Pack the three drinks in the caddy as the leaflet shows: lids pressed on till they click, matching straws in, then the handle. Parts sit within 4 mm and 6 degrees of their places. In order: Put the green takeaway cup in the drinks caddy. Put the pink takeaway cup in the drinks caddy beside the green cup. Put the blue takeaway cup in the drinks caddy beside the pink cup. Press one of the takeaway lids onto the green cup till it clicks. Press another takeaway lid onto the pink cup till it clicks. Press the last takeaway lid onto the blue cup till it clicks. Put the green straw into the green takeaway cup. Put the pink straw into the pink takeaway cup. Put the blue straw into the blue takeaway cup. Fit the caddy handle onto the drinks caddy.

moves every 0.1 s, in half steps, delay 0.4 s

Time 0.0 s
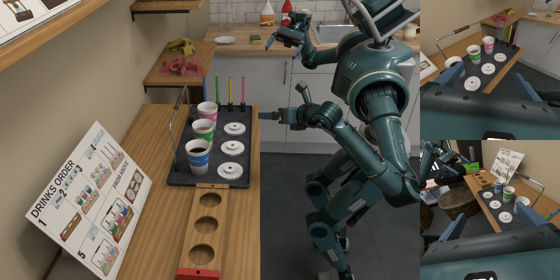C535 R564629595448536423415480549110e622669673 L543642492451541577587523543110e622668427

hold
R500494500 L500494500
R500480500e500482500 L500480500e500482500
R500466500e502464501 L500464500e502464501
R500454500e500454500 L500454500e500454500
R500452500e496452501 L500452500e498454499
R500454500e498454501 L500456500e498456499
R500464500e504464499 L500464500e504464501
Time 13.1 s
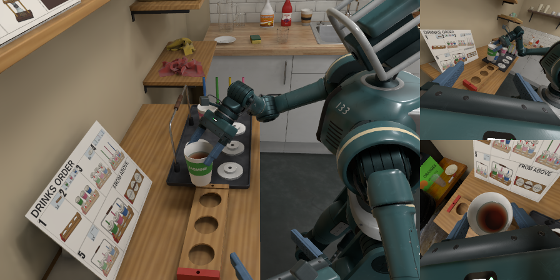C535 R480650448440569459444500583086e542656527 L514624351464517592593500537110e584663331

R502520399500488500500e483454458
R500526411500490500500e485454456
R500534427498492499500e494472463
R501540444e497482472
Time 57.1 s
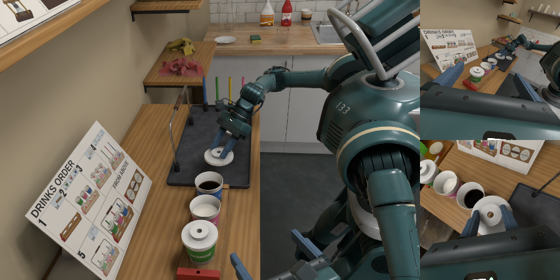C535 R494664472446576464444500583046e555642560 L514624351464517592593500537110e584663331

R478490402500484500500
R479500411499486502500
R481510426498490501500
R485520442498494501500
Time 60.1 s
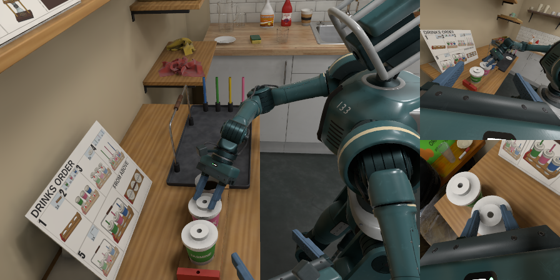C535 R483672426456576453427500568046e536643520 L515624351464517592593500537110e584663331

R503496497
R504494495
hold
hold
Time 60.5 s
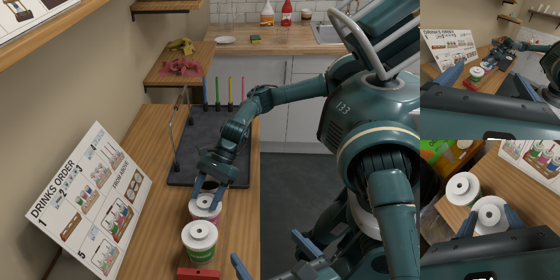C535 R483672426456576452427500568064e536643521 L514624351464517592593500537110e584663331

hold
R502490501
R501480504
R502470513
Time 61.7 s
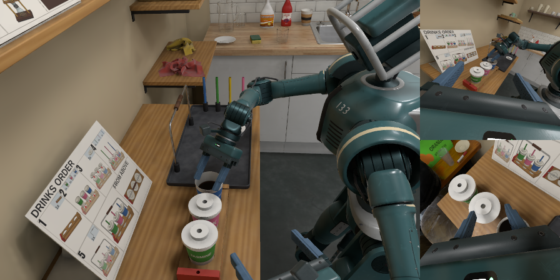C535 R486662438454576454430500572064e536639529 L514624351464517592593500537110e584663331

R523522608500524500500
R523524608500524500500
R523522608500524500500e571500572
R523522608502524501500e576494569
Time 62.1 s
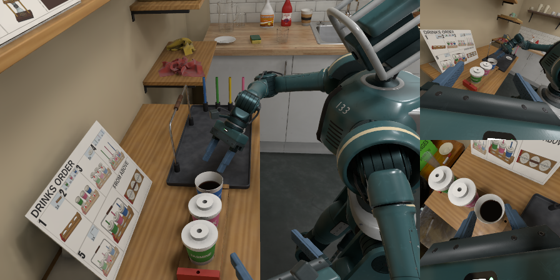C535 R492665463446576463444500583064e548642551 L514624351464517592593500537110e584663331

R525522609500524500500
R523522608500526500500
R523524608500524500500
R524522607500524500500
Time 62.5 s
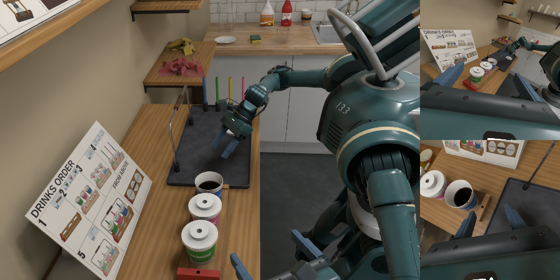C535 R497669488440575474460500592064e564643567 L514624351464517592593500537110e584663331

R526522607502524501500
R525522609502524501500
R525522611500524500500
R525522609500524500500
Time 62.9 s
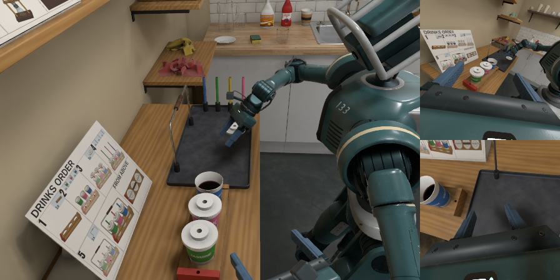C535 R503674512436575485478500598064e584641579 L514624351464517592593500537110e584663331

R523522608500526500500
R523524608500524500500
R526526607500522500500
R525532601500518500500
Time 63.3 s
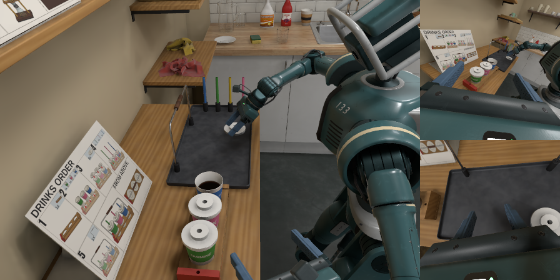C535 R508678533434575496494500600064e599636584 L514624351464517592593500537110e584663331

R522536591500514500500
R515536571500508500500
R510532546500504500500
R507526525
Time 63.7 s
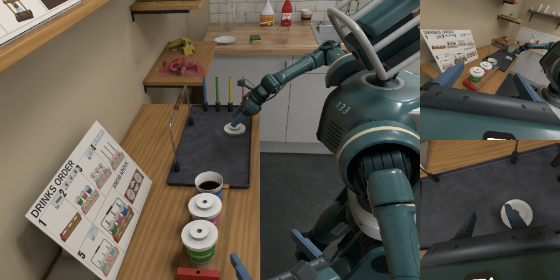C535 R513684557434575508512500599064e614628585 L514624351464517592593500537110e584663331

R503516511
R501508504
hold
hold
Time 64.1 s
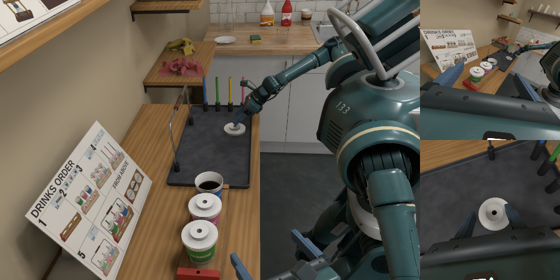C535 R516691570434575511517500599064e619624585 L514624351464517592593500537110e584663331

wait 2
R494508500
R489518501
R489530503
R489534503
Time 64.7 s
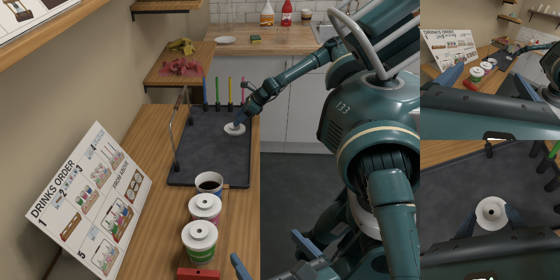C535 R517693571434575511517500599064e620624585 L514624351464517592593500537110e584663331

R494526500
R498516499
R500508500
hold
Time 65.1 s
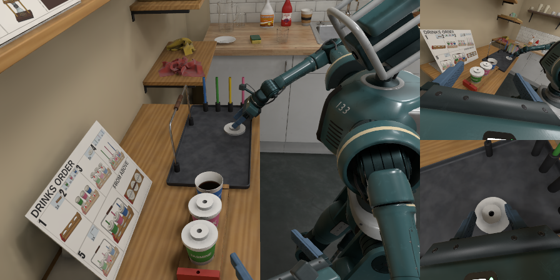C535 R515697572434575511517500599064e617627585 L514624351464517592593500537110e584663331

hold
R500500500500502500471
hold
hold
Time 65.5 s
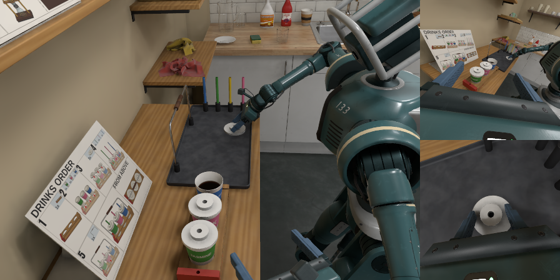C535 R514701571434575511517500599064e616629585 L514624351464517592593500537110e584663331

hold
hold
hold
hold
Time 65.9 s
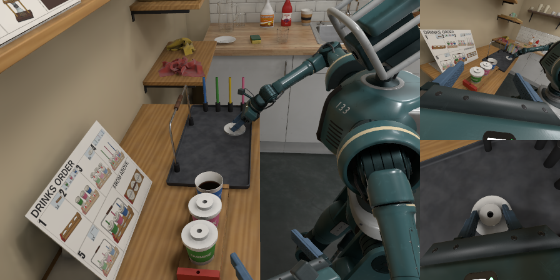C535 R514701571434575512518500598049e615629585 L514624351464517592593500537110e584663331

hold
R500490500
R501478498
R498464491502498501500
R494456477500496500500
R491450460500492500500
R487448444500488500500
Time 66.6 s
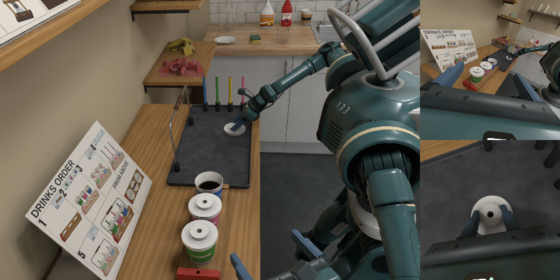C535 R514700571434575512518500598047e616629585 L514624351464517592593500537110e584663331

R482452424500484500500
R478458409500480500500e462512502
R475464399500476500500e452518501
R474468395500474500500
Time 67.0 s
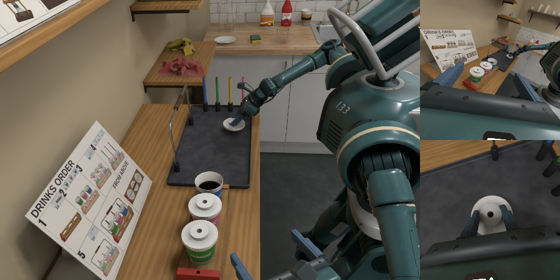C535 R513691567434575510515500599047e616627585 L514624351464517592593500537110e584663331

R476474393500472500500
R477474392498472499500
R475474391498474501500
R475476391499474502500
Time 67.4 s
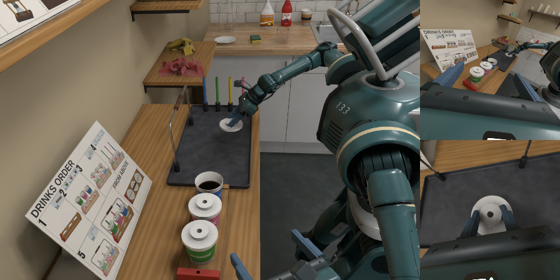C535 R507680545433575499497500600047e605632585 L514624351464517592593500537110e584663331

R474476393500474500500e415518472
R474476393500474500500
R476476393500472500500
R476478393500474500500
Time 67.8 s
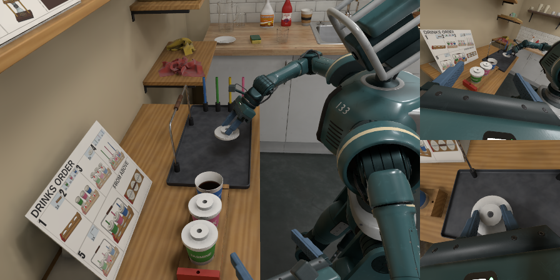C535 R503675524435575486480500598047e593637582 L514624351464517592593500537110e584663331

R477476392500474500500
R477476392500474500500e419494442
R477478392498474499500
R476482393499476502500
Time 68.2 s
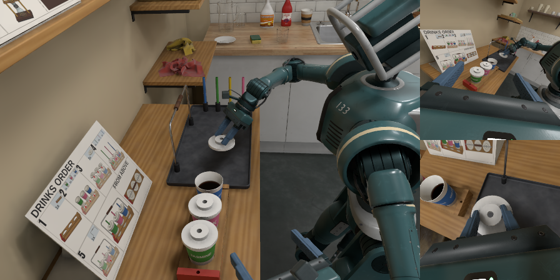C535 R497670500439575473460500592047e574641575 L514624351464517592593500537110e584663331

R476488400499480502500
R478494409500484500500
R485504429498490499500
R489512451
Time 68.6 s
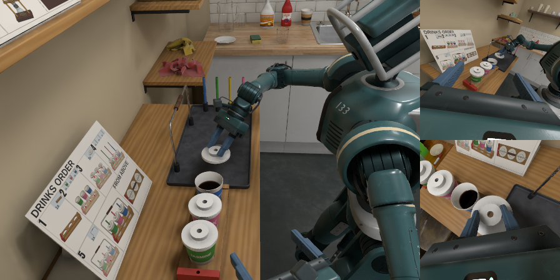C535 R492665476446575462443500582047e556641561 L514624351464517592593500537110e584663331

R493514473
R497512489
hold
R500502500
